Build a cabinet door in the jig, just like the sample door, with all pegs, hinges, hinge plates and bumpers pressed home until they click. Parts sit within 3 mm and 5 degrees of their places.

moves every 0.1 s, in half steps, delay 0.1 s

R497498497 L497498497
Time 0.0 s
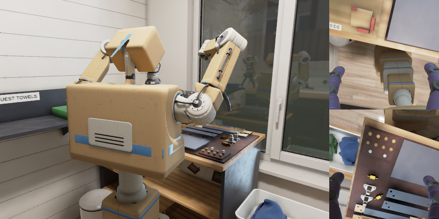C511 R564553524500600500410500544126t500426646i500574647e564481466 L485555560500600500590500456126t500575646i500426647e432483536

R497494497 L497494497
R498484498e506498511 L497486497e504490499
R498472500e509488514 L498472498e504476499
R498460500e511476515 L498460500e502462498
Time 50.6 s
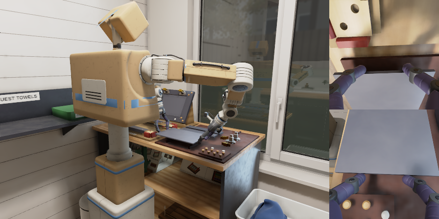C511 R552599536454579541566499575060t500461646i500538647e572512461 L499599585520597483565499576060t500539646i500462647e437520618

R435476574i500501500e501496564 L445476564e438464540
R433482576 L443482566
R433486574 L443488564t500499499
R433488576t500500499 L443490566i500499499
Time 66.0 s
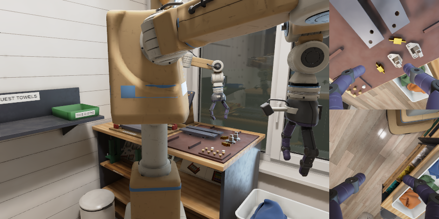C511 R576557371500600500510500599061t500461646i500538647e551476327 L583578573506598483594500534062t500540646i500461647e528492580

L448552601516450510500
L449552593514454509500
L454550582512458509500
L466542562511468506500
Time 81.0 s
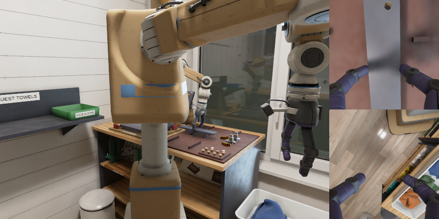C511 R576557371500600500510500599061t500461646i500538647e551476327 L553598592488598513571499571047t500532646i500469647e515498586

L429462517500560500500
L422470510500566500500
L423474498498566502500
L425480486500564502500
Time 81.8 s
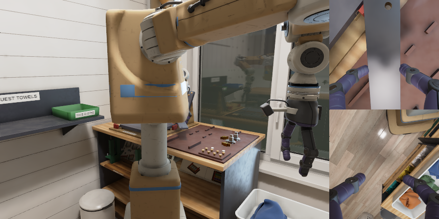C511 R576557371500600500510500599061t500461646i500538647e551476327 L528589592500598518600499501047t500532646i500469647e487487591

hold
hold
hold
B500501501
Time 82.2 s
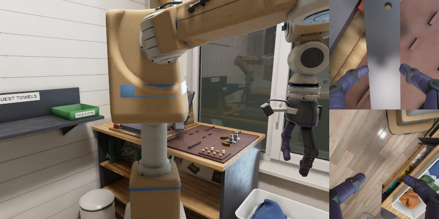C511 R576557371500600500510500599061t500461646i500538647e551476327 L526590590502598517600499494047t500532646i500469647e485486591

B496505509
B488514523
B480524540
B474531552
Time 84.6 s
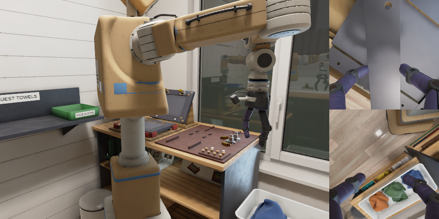C511 R571557415500600500484500599061t500461646i500538647e558476366 L455588629502599516600500490047t500532646i500469647e418481600

L436514597502560500500
L442516590502556500500
L451516577502550500500
L461518557502536500500
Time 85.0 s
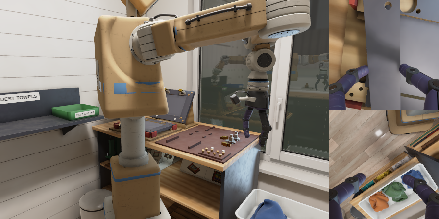C511 R571557415500600500484500599061t500461646i500538647e558476366 L442592651509599514585499447047t500532646i500469647e423485603

L474516535502522500500
L486510516502512500500
hold
hold
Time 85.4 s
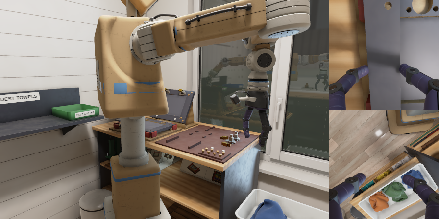C511 R571557415500600500484500599061t500461646i500538647e558476366 L437595659511599512575499434047t500532646i500469647e427489604

hold
L498506498499498504500
L496514499494496507500
L497518497
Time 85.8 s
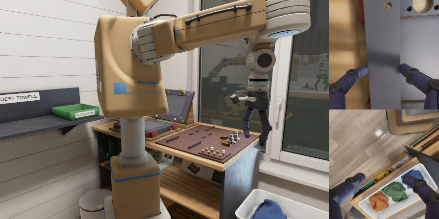C511 R571557415500600500484500599061t500461646i500538647e558476366 L437597658510599512576500435047t500532646i500469647e429492605

L498514498
L500508500
L503502503502500500500
L502502500507500497500
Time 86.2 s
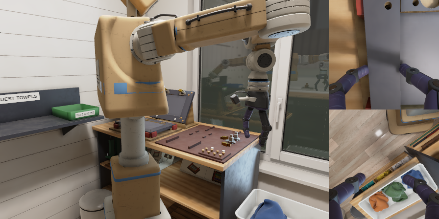C511 R571557415500600500484500599061t500461646i500538647e558476366 L437600659508599510576500435047t500532646i500469647e431494605

L500502498508500491500
L498502498501500486500
L498504498493500484500t500492499i500512498
L500502498492500490500t500497499i500504499
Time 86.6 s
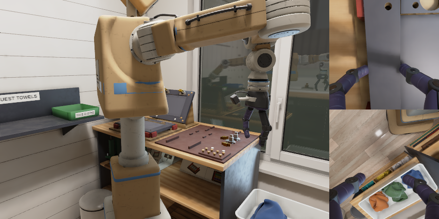C511 R571557415500600500484500599061t500461646i500538647e558476366 L437601659514598512576497436047t500532646i500469647e430495605

Lt500501500i500499500
Lt500504500i500497500
Lt500506500i500496500
Lt500508500i500493500
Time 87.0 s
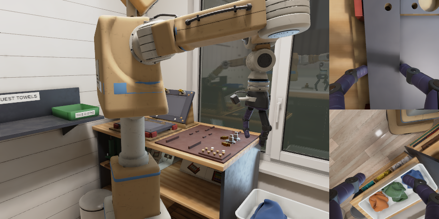C511 R571557415500600500484500599061t500461646i500538647e558476366 L438601659517598509576492436052t500534646i500466647e431497605

Li500495500
Lt500502500
hold
hold
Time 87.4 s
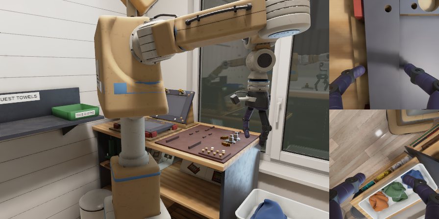C511 R571557415500600500484500599061t500461646i500538647e558476366 L438602659517598509576492436063t500540646i500461647e431497605

hold
L498476498
L499458496t500494500i500506500
L507454477500502498500t500488500i500512500
L517462450500506498500t500488500i500512500
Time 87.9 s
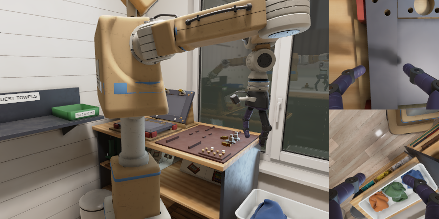C511 R571557415500600500484500599061t500461646i500538647e558476366 L438596658518598509576493435052t500535646i500465647e427490604

L534472419502512498500t500488500i500512500e449448481
L546482397502514498500t500495500i500505500e448454477
L558490382502516498500t500496499i500507498e454462476
L560494380502518498500t500496500i500505500
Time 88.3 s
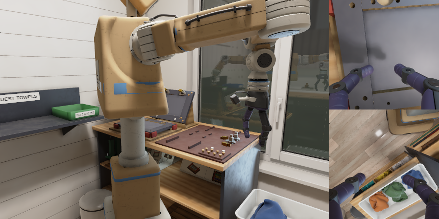C511 R571557415500600500484500599061t500461646i500538647e558476366 L445592642519598510571494430033t500524646i500475647e419482601

L564498383503518497500
L568498384503516497500t500497501i500503501
L572500384501516496500t500497500i500505499
L573500387501518496500t500501500i500501500
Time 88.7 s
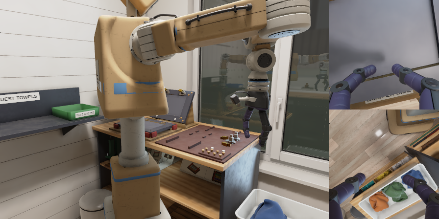C511 R571557415500600500484500599061t500461646i500538647e558476366 L459592619521597511562495422023t500520646i500480647e415478598

L575500389503518497500t500499500
L574500393503516497500t500500501
L578502392503516497500t500499500
L579502396503516497500
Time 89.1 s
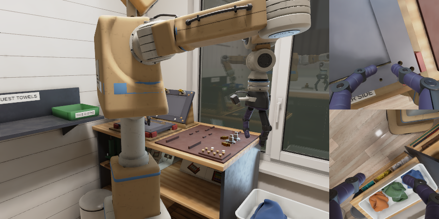C511 R571557415500600500484500599061t500461646i500538647e558476366 L477593594525596510551496414022t500519646i500481647e423485603

L581502399503516497500
L583502397503518497500
L587504400503518497500e629576509
L588504402503516497500
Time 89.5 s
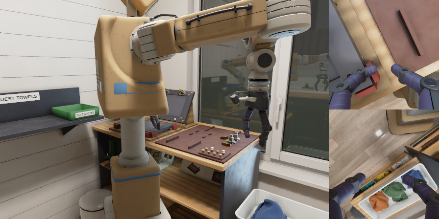C511 R571557415500600500484500599061t500461646i500538647e558476366 L492594576528596509541496409022t500519646i500481647e436495606

L592504405505516497500
L591504407505516497500
L593504409503516497500
L595506412503516497500
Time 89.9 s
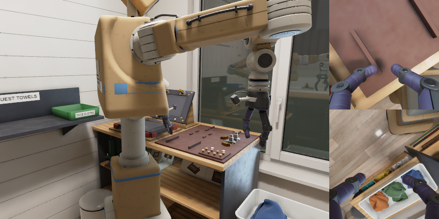C511 R571557415500600500484500599061t500461646i500538647e558476366 L511595556532595507530497405022t500519646i500481647e468509602

L596506412503516497500
L596506416503516497500
L599506419503516497500
L598506423503516497500
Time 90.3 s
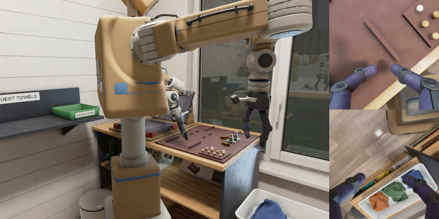C511 R571557415500600500484500599061t500461646i500538647e558476366 L534597537535594505518499402022t500519646i500481647e496516583

L597508427501516496500
L589508437501514496500
L569510455501510494500
L545508473499508496500
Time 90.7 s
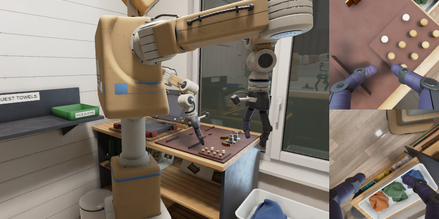C511 R571557415500600500484500599061t500461646i500538647e558476366 L552599525536593504509500400022t500519646i500481647e505516571

L521506488
hold
L496498501500500498500
hold
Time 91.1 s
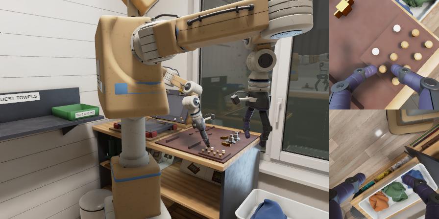C511 R571557415500600500484500599061t500461646i500538647e558476366 L556601522537593502506500400022t500519646i500481647e508517567

L498498502
L498500502
L495506505
L493516505
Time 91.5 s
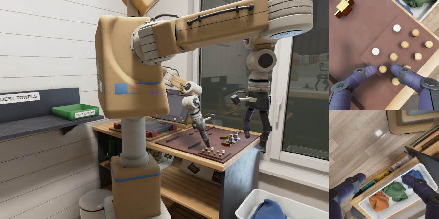C511 R571557415500600500484500599061t500461646i500538647e558476366 L556601522538593503506500400022t500519646i500481647e507517567

L495520505
L495520503
L497516503
L498512502t500495500i500505500
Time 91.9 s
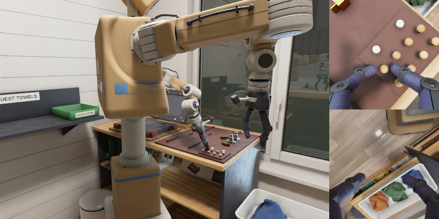C511 R571557415500600500484500599061t500461646i500538647e558476366 L556606523538593503506500400022t500519646i500481647e506519567

L496506501
Lt500495500i500505500
L496500501t500495498i500508497
Lt500485493i500523489
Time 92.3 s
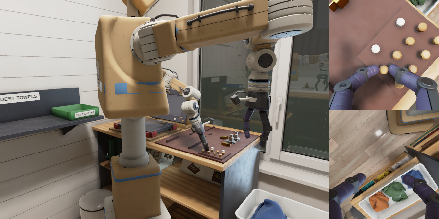C511 R571557415500600500484500599061t500461646i500538647e558476366 L556607523538593503506500400012t500514646i500485646e506520567

Lt500477488i500533481
Lt500484493i500524489
L498490502t500491497i500514495
L498482502t500493498i500510497
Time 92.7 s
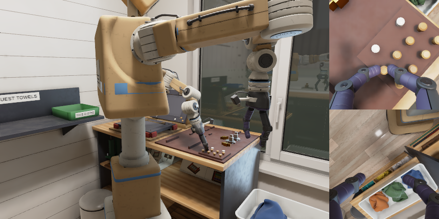C511 R571557415500600500484500599061t500461646i500538647e558476366 L556607523538593502506500400008t500513645i500488645e506520567

L498470502t500494498i500509497
L495466503500498500500i500508497
L486464519500492500500t500495498i500507497
L471466539500486500500
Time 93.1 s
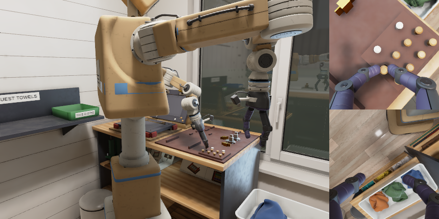C511 R571557415500600500484500599061t500461646i500538647e558476366 L555600524538592503509500400009t500513646i500487646e507517569

L448472562500478500500i500508497
L430476579500470500500t500494497i500510496
L415480590500464500500t500493497i500511496e465472560
L409484591500464502500t500492497i500513495e474448554
